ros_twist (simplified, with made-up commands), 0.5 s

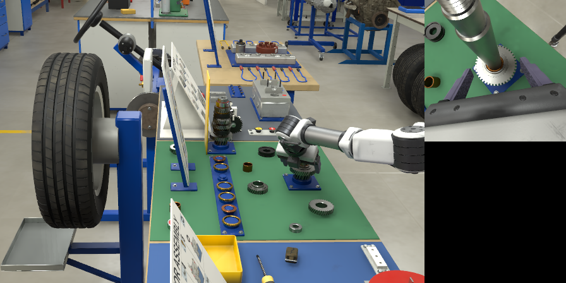R 624 -165 67, -34 -58 -74, -86 50 0, 90. Base. Camera 1024 1284 748, -8 -92 -38, -100 7 4

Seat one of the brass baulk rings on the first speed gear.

twist: {linear: {x: 0.174, y: 0.074, z: 0.047}, angular: {x: 0.03, y: -0.02, z: 0.22}}
gripper: {position: 0.090}
cmd_vel: {linear: {x: 0.000, y: 0.000}, angular: {z: 0.000}}
